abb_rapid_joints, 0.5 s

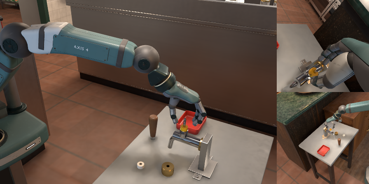R joints -33 31 72 38 0, 624 387 999, 4 2 -100, 84 55 5, 42, tips 15 18 125, 24 75 126, 6 76 125. Torso joints 487. Camera 969 -236 1490, -57 66 -49, 76 65 -1
MoveAbsJ [-33.2,30.9,71.6,37.8,0.0], vmax, fine, tool0;
g_MoveTo 42.3;
Set_thumb [15.1,18.2,124.6];
Set_index [23.9,75.2,125.5];
Set_middle [6.2,75.6,125.1];
Set_torso [486.6];

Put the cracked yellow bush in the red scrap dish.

MoveAbsJ [-33.3,33.2,70.3,39.5,0.0], vmax, fine, tool0;
g_MoveTo 41.8;
Set_thumb [15.0,17.7,124.5];
Set_index [24.0,75.3,125.3];
Set_middle [6.3,75.2,124.8];
